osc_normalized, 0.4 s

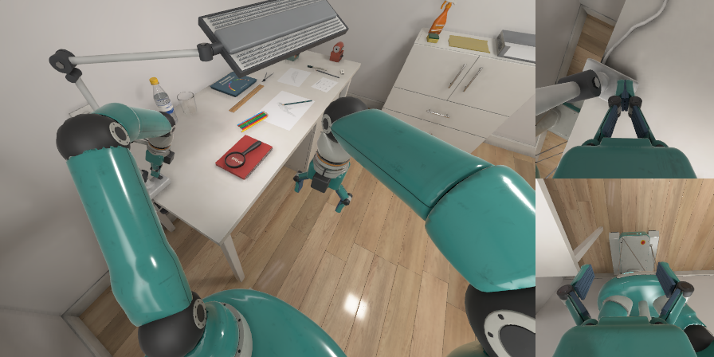R 430 85 201, 0 0 -100, 0 -100 0, 96. L 322 651 50, -28 35 -90, 91 41 -12, 0. Camera 124 40 641, 52 33 -79, 53 -85 0

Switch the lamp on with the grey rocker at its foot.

[0.000, 0.000, 0.000, 0.000, 0.000, 0.000, -1.00, 0.016, -0.002, 0.091, 0.000, 0.000, 0.000, 1.00]
